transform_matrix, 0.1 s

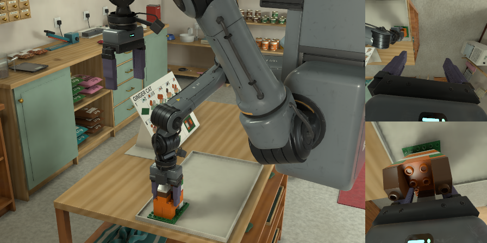R 473 13 64, 0 0 -100, -99 -14 0, 63. L 440 230 533, 0 0 -100, 0 100 0, 94. Base. Camera -202 997 831, 49 -78 -38, -85 -53 0
right matrix: 0.143 -0.990 -0.001 0.473 -0.990 -0.143 -0.002 0.013 0.001 0.001 -1.000 0.064; gripper: 0.063
left matrix: -1.000 0.000 0.000 0.440 0.000 1.000 0.000 0.230 0.000 0.000 -1.000 0.533; gripper: 0.094
base: 0.000 0.000 0.000

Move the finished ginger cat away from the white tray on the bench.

right matrix: 0.142 -0.990 0.000 0.473 -0.990 -0.142 -0.002 0.009 0.001 0.001 -1.000 0.075; gripper: 0.053
